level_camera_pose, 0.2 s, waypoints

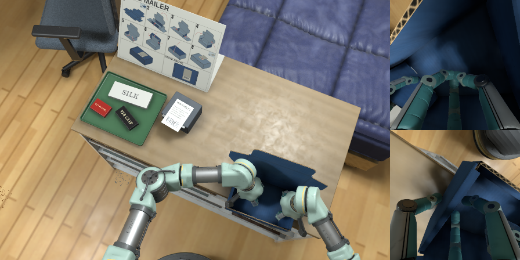R 325 1284 157, -3 100 1, -94 -4 35, 37, tips 0 -35 147, 19 12 147, -19 12 148. L 217 1296 202, 32 94 -15, -88 35 33, 0, tips 0 3 144, 5 -5 146, -5 -5 146. Base. Camera 2052, 0 94 34, 100 0 0
R581821289497600501406496535037t500500500i500500500m500500500 L554824301532594485412535533000t500500500i500500500m500500500 B500500500

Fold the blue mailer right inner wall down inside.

R581821289497600501406496535019i495497500m506495499 L554826300531594485412534533039t500476484i468520471m532520471
